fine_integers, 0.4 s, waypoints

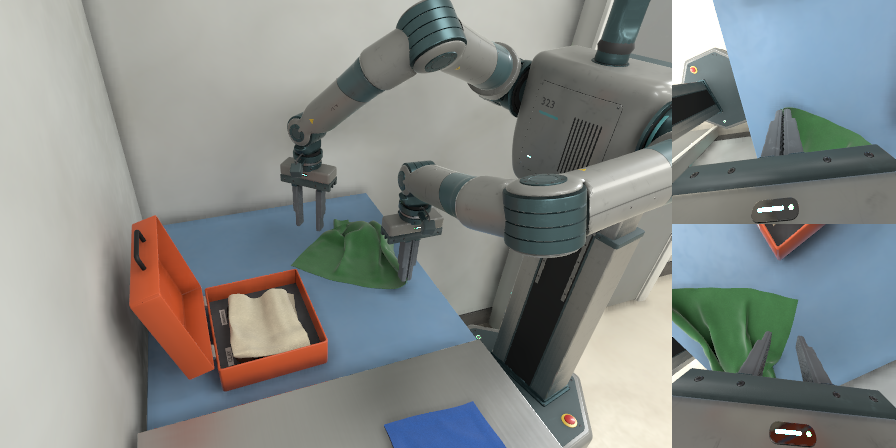R 580 -326 101, -1 0 -100, 59 -80 0, 45. L 449 -89 49, 1 0 -100, 98 -21 1, 2. Base. Camera 1011 513 749, -43 -70 -57, -86 51 2
58021,-32569,10069,29841,9820,-119,4527,44915,-8948,4906,24417,19704,82,245,0,0,0

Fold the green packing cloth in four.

61246,-28821,6833,30333,8348,-13,4527,44914,-8958,4889,24430,19692,77,0,-3,1,0
